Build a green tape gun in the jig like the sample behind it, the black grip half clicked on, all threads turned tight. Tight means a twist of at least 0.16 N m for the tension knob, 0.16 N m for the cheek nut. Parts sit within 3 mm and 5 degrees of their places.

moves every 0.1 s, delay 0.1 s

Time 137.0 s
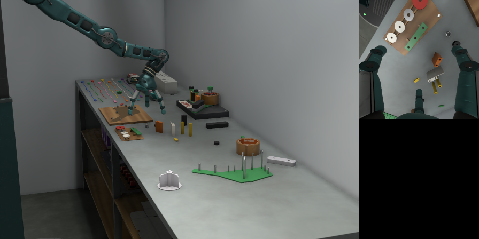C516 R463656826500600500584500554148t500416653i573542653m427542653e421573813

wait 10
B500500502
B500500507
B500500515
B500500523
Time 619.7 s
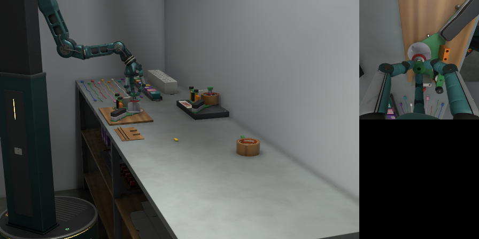C516 R441658916501600500402501521024t500480652i517510652m482510652e357600920

Ri489492494m511492495
R501500500500503500500i489492494m511492494
R501500500501518501500i489492494m511492494
R502499500501534501500i489492494m511492494
R501499500500547501500i489492494m511492494
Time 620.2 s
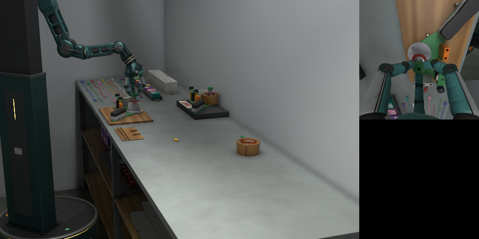C516 R441658916500600500407500537024t500480652i517510652m482510652e359600922

R501499500500555500500i489491494m511492494
R500499499500559500500i489491494m511492494
R500499499500559500500i489491494m511492494
R500499500499559501500i489491494m511492494
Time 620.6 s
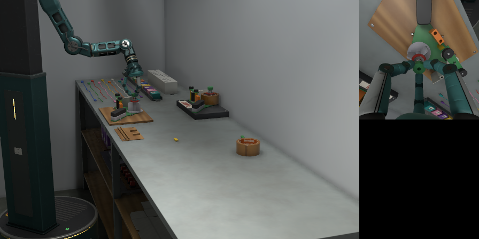C516 R441658916500600501461499592024t500480652i517510652m482511652e370595925

R500499500499559501500i489491494m511492494
R499499500500559500500i489491494m511492494
R499500500500558500500i489491494m511492494
R500500500500554501500i489491494m511492494
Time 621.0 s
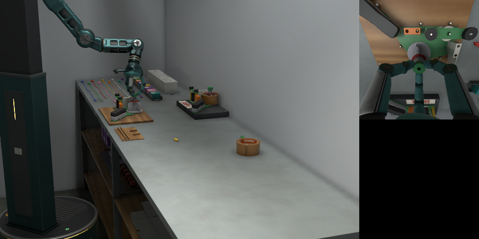C516 R440658916501600500543500590024t500480652i517510652m482511652e385584926

R501500500500547501500i489491494m511492494
R500500500500529500500i489491494m511492495
R500500500500511500500i489491494m511492495
Ri489491494m511492495
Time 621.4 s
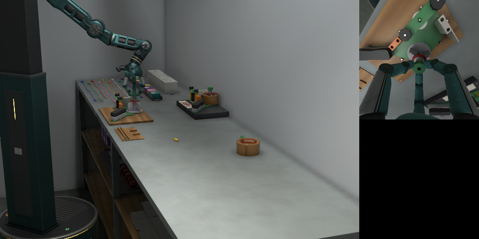C516 R441658916500600500584500554024t500480652i517510652m482510652e394576923

Ri489491494m511492494
Rt500507497i491493496m508494496
R500500500t500502499i497498499m503498499
R500500500501497500500t500499500i501500500m499500500
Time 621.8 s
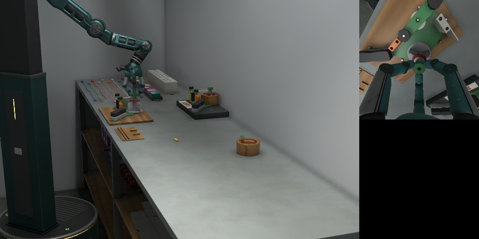C516 R441658916500600500584500554025t500479652i517510652m482511652e394576923

R499500500501483500500t500499500m499501500
R499500499500467499500t500499500i501501500m499501500
R499500500500453499500
R499500500499446500500
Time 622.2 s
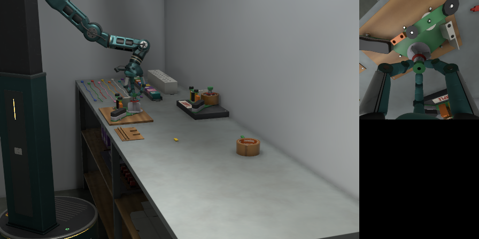C516 R441658916500600501555499584029t500478652i520511653m480511652e386583925

R500500500499442500500i499500499
R500500500500441500500
R500500500500442500500
R500501499500443499500
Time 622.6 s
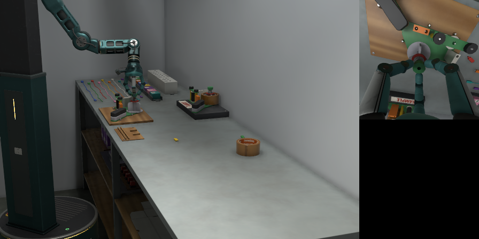C516 R441658916499600501474499597029t500477652i520511652m480512652e371594925

R500501500500446499500
R499501501500453499500
R500501500499471499500
R500501499499489499500
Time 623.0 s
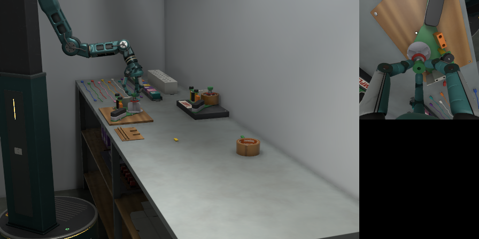C516 R441658916500600500422500562029t500477652i519511652m480512652e361599923

R501500500500498500500
hold
hold
R500501500t500502500i501501500m502499500
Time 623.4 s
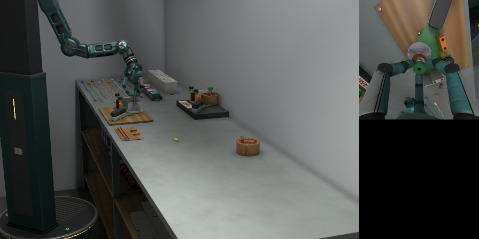C516 R441658916500600500420500561029t500478652i520512652m480511652e361599923

Rt500504500m504498500
hold
R500500500500503500500t500499500m501500500
R500500500500516500500t500502499i496498499m504498498
R500500500500532500500t500506497i492495497m508495496
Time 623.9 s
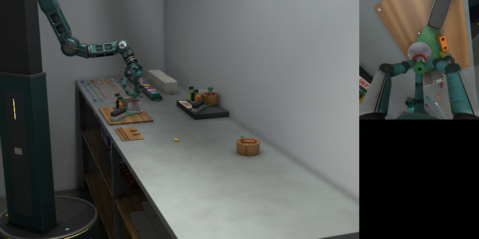C516 R441658916500600500426500568027t500479652i520512652m482511652e362598923

R500500499500544500500t500505498i494497498m506497497
R500500499500551501500t500505498i495497498m506496497
R499499500500555501500t500506498i494496498m507496497
R499499500500556500500t500507497i493496497m508495496
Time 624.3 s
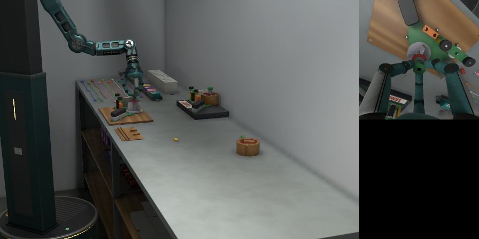C516 R441659916500600500487500599025t500480652i519511652m482510652e373593926

R499500500500555500500t500508497i492495496m509494495
R499500500500555500500
R499499500500555501500
R499499500500554501500m509494496
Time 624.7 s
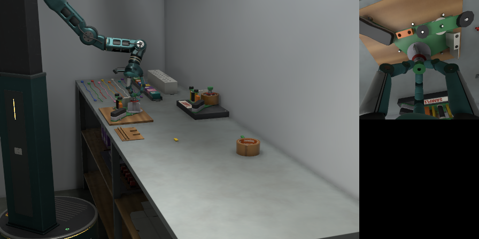C516 R440659917500600500562500578024t500480652i518511651m483510652e388582925

R500500500500550500500
R501500500500544500500
R501500500501528500500t500507497i494496497m507495496
Ri493495497m508494496
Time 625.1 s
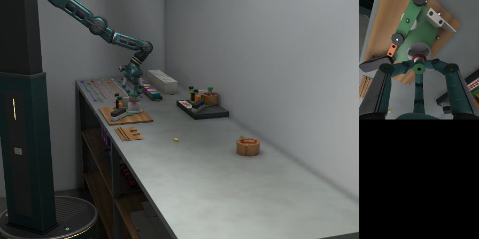C516 R441659916500600500596500529024t500480652i519511651m483510652e399570921

R500500501500502500500t500505498i496497498m505496497
Ri496497498m505496497
Ri496497498m505495497
Ri496497498m505495497
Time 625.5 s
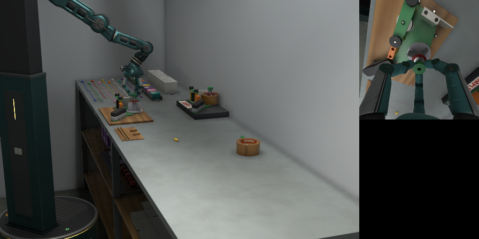C516 R441659917500600500596500527025t500480652i519511651m483510652e399569921

Ri496496498m505495497
Rt500503499i497498499m503497499
Rt500501500i499500500m501500500
R499500500500492500500t500499500i501500500m499500500
R499500500500477500500t500499500i501501500m499501500
R499500499500462500500
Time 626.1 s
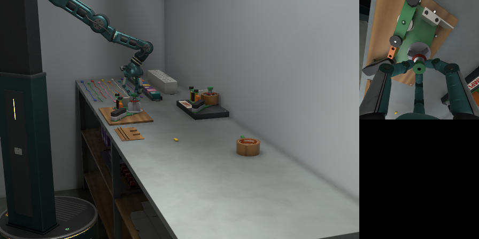C516 R441659917500600500594500535027t500479652i520512652m481511652e397573922

R499499499500451500500
R499499500500446500500
R499500500499444500500
R500500500499444499500
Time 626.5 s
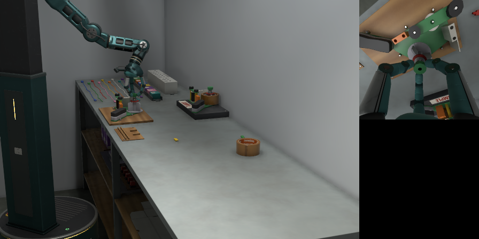C516 R440658916500600501548499587029t500478652i521512652m480511652e384586926

R500500500500443499500
R500500500500443500500t500499500i499499500
R500500500500444500500
R500500500500446500500
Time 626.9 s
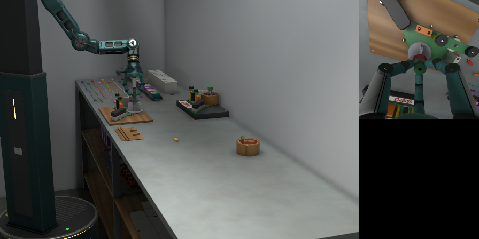C516 R441658916499600500469500595030t500478652i521512652m480511652e369595925

R500501500500449499500i498499499
R500501500500461499500
R499501500500480499500
hold
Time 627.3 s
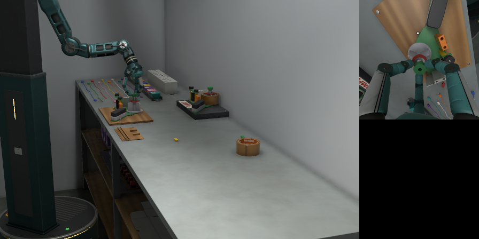C516 R441658916500600500419500558029t500477652i519511652m480512652e360599922

Rm501499499
hold
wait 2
R499500500
hold
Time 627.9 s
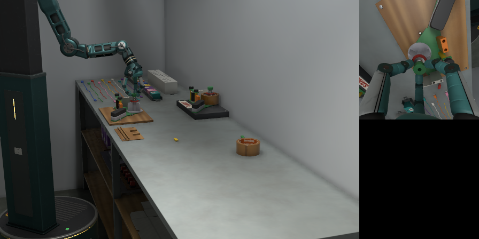C516 R441659917500600500418500557029t500477652i519511651m480512652e360599922

hold
R499501501t500502500i500500501m499500500
Rt500505500i498499501
hold
R500500501500502501500t500499500i496498501
R500500500500515501500t500502499i498499499m502499500
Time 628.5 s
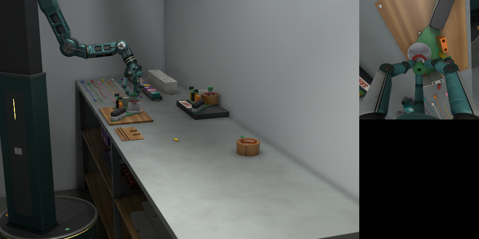C516 R440659917500600500418500557027t500480653i519511653m479512652e360599923

R500500500500531500500t500506498i494496497m506497498
R500499500500545500500t500508497i493496496m507496497
R500499500500552500500t500506498i495497497m505497498
R500499500500555500500t500507497i494496496m506496497
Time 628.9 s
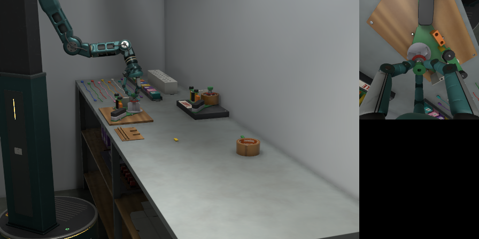C516 R440659917500600501454499589025t500480653i517510652m481511652e368595925

R500499500500555500500i492495496m507496497
R500499500500555500500t500508497i491495496m508495497
R500499500500555501500t500509496i490494495m509495496
R500499500500555501500
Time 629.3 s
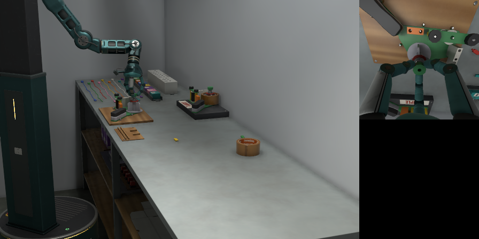C516 R440659917500600500531499595024t500481652i517510652m481511652e383586926

R500499500500554501500
R501499500500551500500
R501500500500544500500
R500499500500527500500t500507497i492495496m507496497
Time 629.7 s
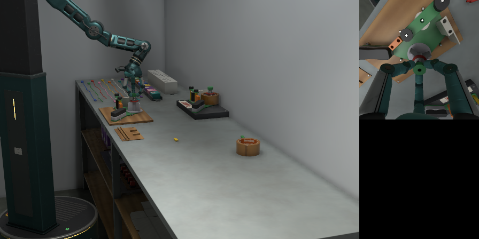C516 R440659917500600500588500548024t500481652i517510652m481511651e396573922

R500499500500511500500t500506498i493496497m505497498
hold
hold
hold
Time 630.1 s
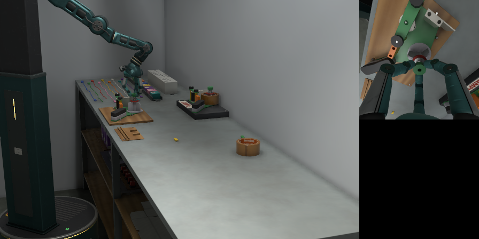C516 R440659917500600500595500532025t500481653i518510652m481511652e398571922

hold
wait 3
Rt500503499i497498499m503498499
R500499500500497500500t500499500i499500500m501500500
R499499500500484500500i501500500m499500500
